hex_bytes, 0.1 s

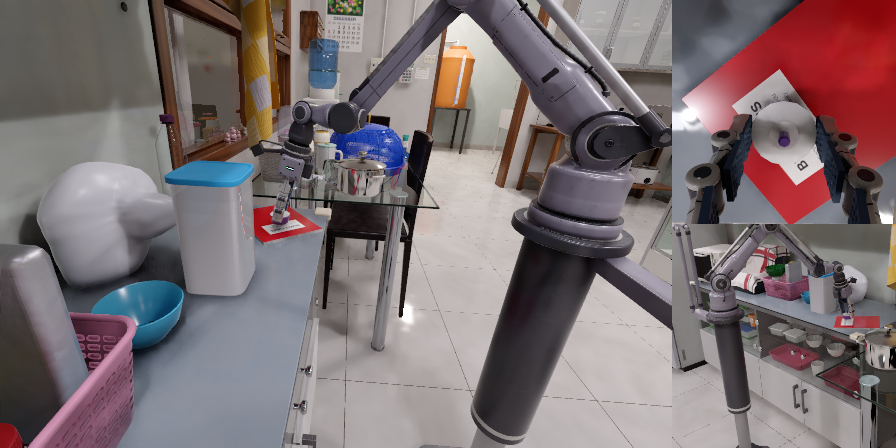R -120 288 741, -25 97 2, 5 -1 100, 47. Camera 342, 2 39 92, 100 -6 0

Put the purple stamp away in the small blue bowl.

79A7117DF8008008009B7
